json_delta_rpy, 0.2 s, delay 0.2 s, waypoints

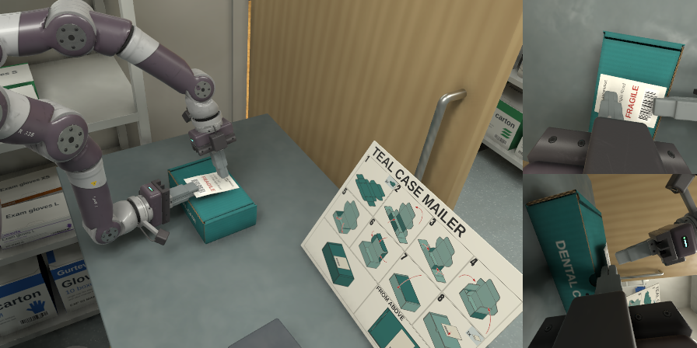R 533 1 83, 97 21 -9, 9 2 100, 0. L 617 11 103, 14 -24 -96, -99 -5 -13, 0. Base. Camera 266 -808 846, 38 67 -64, 89 -46 4

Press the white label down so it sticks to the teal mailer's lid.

{"right": {"position": {"x": -0.1, "y": 0.9, "z": -0.1}, "rotation": {"roll": -0.2, "pitch": 0.6, "yaw": 0.0}, "grip": 0.15}, "left": {"position": {"x": -0.2, "y": -3.8, "z": -25.5}, "rotation": {"roll": 0.5, "pitch": -0.3, "yaw": -0.1}}, "base": {"forward": -0.1, "left": 0.1, "turn_left": 0.0}}
